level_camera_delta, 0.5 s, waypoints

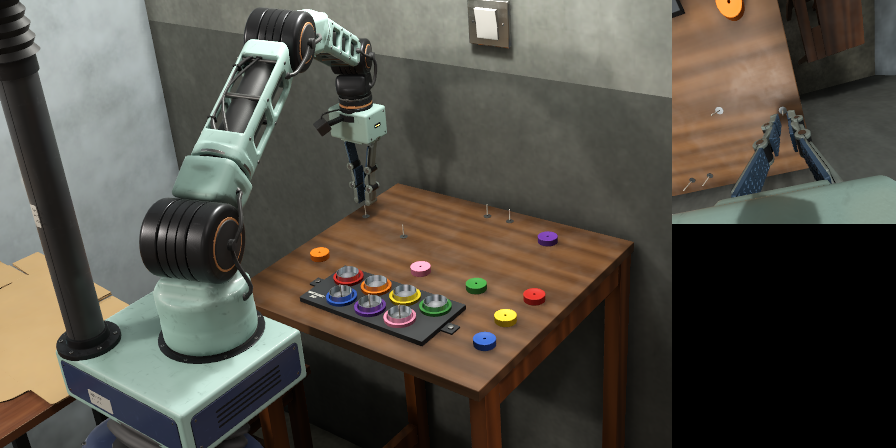R -34 832 1728, 0 100 0, -76 0 65, 14. Base. Camera 882, -5 46 89, 99 11 0

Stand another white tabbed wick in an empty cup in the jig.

R500512500500500500500
